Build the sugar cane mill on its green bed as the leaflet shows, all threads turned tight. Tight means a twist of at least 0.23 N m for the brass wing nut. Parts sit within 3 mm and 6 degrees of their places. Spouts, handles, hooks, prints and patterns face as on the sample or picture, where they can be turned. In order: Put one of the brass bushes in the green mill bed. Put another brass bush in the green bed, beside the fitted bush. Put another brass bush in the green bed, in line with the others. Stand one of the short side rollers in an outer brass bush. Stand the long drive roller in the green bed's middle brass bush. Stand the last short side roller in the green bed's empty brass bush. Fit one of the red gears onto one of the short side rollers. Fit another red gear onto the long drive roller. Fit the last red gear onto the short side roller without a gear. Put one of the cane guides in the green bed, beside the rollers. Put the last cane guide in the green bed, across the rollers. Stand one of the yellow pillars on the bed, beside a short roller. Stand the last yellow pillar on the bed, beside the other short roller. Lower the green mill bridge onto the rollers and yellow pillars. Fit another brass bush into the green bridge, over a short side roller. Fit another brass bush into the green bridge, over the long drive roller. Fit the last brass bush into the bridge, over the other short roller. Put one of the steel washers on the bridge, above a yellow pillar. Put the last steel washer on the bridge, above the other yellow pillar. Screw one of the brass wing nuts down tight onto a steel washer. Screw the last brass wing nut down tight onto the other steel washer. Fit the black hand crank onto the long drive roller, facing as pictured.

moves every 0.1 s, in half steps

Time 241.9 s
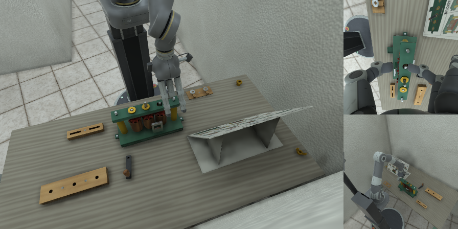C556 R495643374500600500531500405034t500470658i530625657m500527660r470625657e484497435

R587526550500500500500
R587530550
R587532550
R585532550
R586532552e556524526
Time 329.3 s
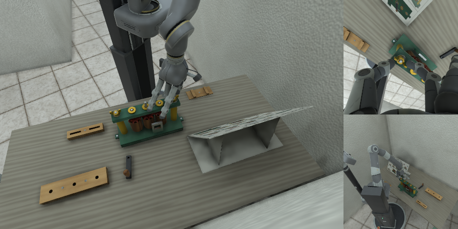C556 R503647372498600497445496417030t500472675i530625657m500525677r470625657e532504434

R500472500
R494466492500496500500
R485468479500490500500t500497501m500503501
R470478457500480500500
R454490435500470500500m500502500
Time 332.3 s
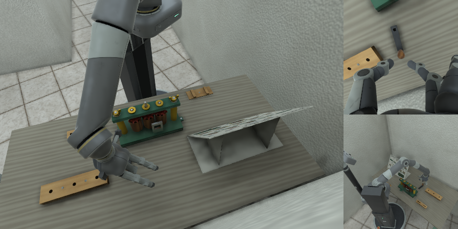C556 R453675299505600499598495482036t500469676i530625657m500528678r470625657e476542371

R505514512501506498500t500501500
R505520512500504500500t500505499i500498501m500494499r500498501
R506524508500502500500t500502500i500500499m500498500r500500499
R503532503500502500500t500506498i500498502m500492498r500498502
R500538500t500500501i500502499m500501500r500502499
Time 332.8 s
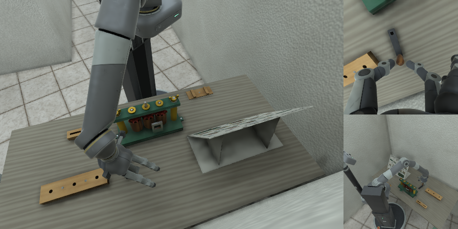C556 R454681302505600499597494478029t500472675i530624657m500524677r470624657e476545370

R500534500t500499501m500502501
R500524500t500502501m500499502
R500512500t500511500m500490501
R500504500t500503499m500497499
Rt500510497i500497503m500487495r500497503
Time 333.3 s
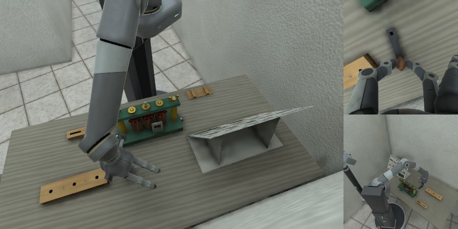C556 R454687301505600499597494478021t500477676i530625657m500521678r470625657e475549368

Rt500515494i500494506m500478490r500494506
Rt500520492i500491508m500472487r500491508
Ri500491507m500473488r500491507
R500496500t500518493i500491507r500491507
R500484500i500493505r500493505
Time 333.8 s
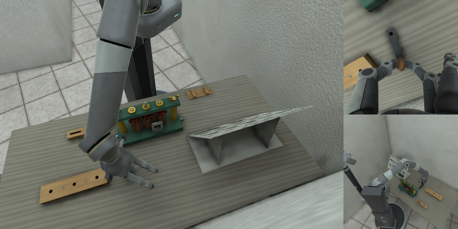C556 R454686302505600499597494478017t500479675i530613667m500519677r470613667e475549368

R500468500500502500500i500493505r500493505
R501446502500512500500e517462513
R501428504500524500500e524452517
R500410506500538500500
R501402513502550501500
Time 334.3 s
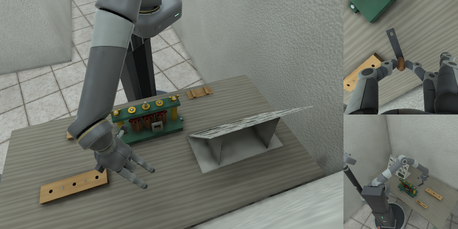C556 R454668303505600497590494457017t500479675i530607671m500519677r470607671e480537373

R501400519502558501500
R504404524500562500500
R504410530500562500500
R502418538502562499500e544450543
R502428544502562499500e544456543
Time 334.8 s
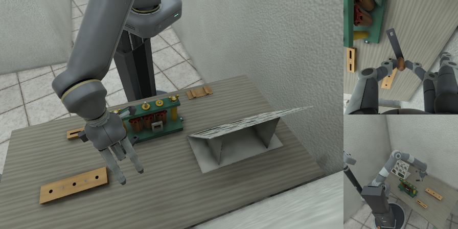C556 R455643311503600494550493414017t500479675i530607671m500519677r470607671e490519385

R505436549502562501500
R505442557502562501500
R506450562502560501500
R506460568502562501500
R507470572502562499500
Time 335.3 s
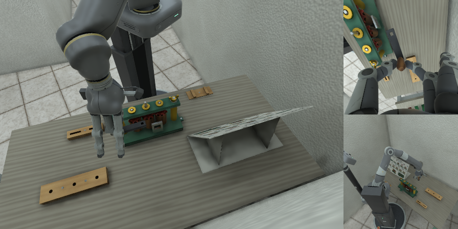C556 R456630326500600493498493400017t500479675i530607671m500519677r470607671e501507400

R506478576502562499500
R505484578502562501500e545484548
R507490581502560501500e549490547
R508494583502560501500e545490548
R507496587502562501500
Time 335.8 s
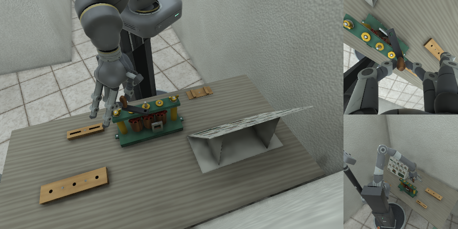C556 R458626350497600494438493422017t500479675i530607671m500519677r470607671e512501414

R506498593502562501500
R508500600502560501500
R510500600502556499500
R508504591502546499500e541506549
R503508578502536501500e539512538
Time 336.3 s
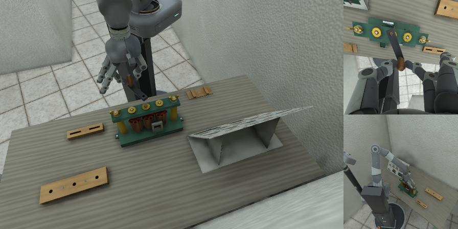C556 R460626376495600497407494464017t500479675i530607671m500519677r470607671e523499430

R503512557504524501500e527510524
R503514536502514501500e514506508
R500512516502506501500e507504498
R499508504
hold
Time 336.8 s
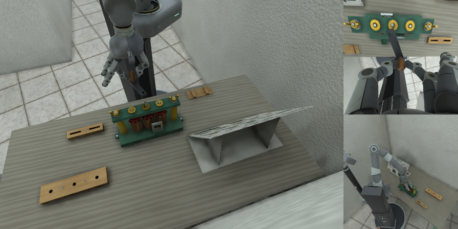C556 R461629383494600498404494473017t500479675i530607671m500519677r470607671e527501433

hold
R500500500500500500500
hold
hold
hold
R502502492
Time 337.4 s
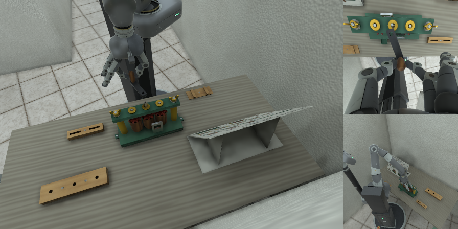C556 R460630383494600499404494473017t500479675i530607671m500519677r470607671e527501432

R505506483498502499500
R506510477
R506510477498502501500
R506512485
R505514491
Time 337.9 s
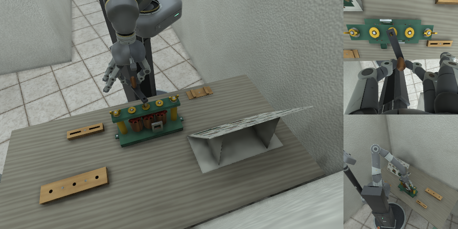C556 R462632378494600497404493474017t500479675i530607671m500519677r470607671e528504428

R501516496498500499500
R498516499
R499518502
R500522500
R501520498
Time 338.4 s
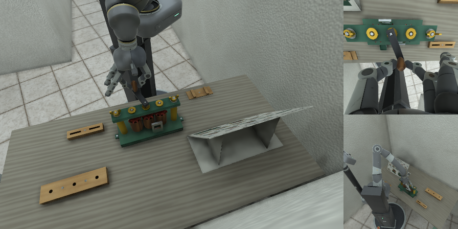C556 R462638377494600497404493474017t500479675i530607671m500519677r470607671e528506424

R500514500
R500506500
hold
R500500500
hold
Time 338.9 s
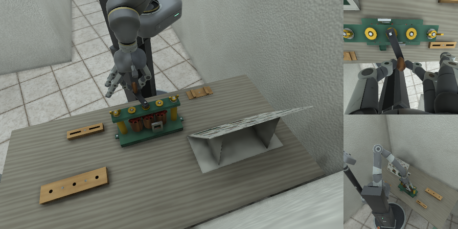C556 R462640377494600497404493474017t500479675i530607671m500519677r470607671e528506423

hold
hold
R499502502497502497500
R499504504493502496500
R496504505491502493500
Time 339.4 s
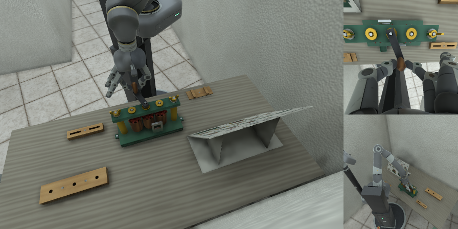C556 R462640378496600493403495475017t500479675i530607671m500519677r470607671e526505423

R496504505491502493500t500514494m500480492
R499504504495500496500t500505498m500493498
Rt500499500m500501500
Rt500498500m500502500
Rt500497500m500503500
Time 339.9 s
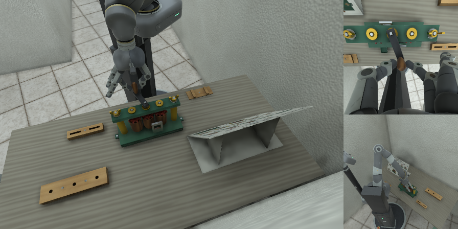C556 R462641379499600490403496476022t500477675i530607671m500522678r470607671e522502422

Rt500497500
Rt500497500
Rt500497500i500505497m500501500r500505497
Ri500509493m500501500r500509493
Rt500498500m500502500
Ri500513489r500513489
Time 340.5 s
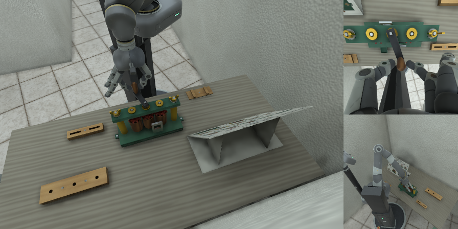C556 R462641379499600490403496476028t500473675i530611668m500525678r470611668e522502422

Ri500514489r500514489
hold
Rt500495500i500507494m500505500r500507494
R500498500t500489500i500505496m500511500r500505496
R500494500
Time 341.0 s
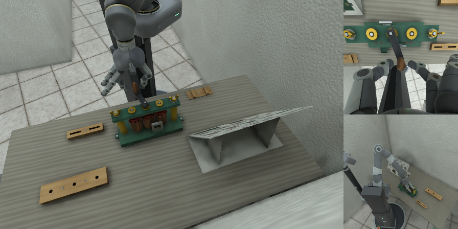C556 R462641379499600490403496476042t500467676i530623659m500532678r470623659e522502422

R500484500
R498468499i500501499r500501499
R500444500
R500424500
R500416500e514486568
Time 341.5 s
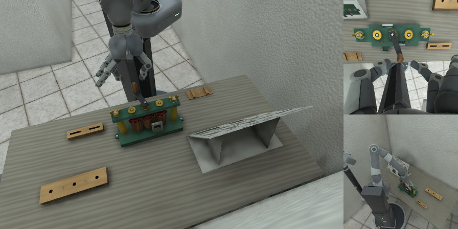C556 R462629378499599490403496476051t500462676i530625657m500536678r470625657e522497433

R500420500e518494561
R500438500e513496543
R500458500
R500480500
R501494498
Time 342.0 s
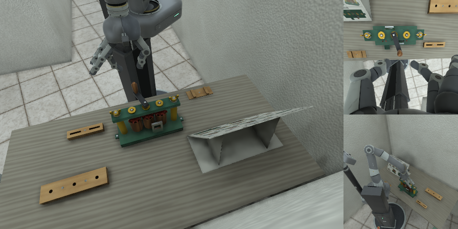C556 R462614379499599490403496476051t500462676i530625657m500536678r470625657e525496444

hold
hold
hold
hold
hold
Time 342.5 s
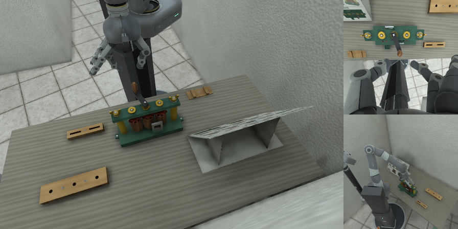C556 R462614378499600490403496476051t500462676i530625657m500536678r470625657e525496444

hold
hold
hold
hold
hold
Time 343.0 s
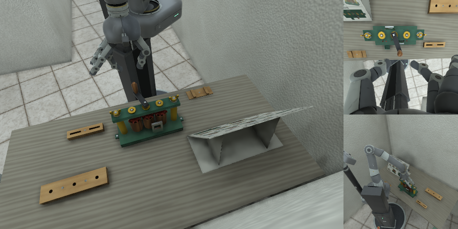C556 R462614378499600490403496476051t500462676i530625657m500536678r470625657e525496444

done
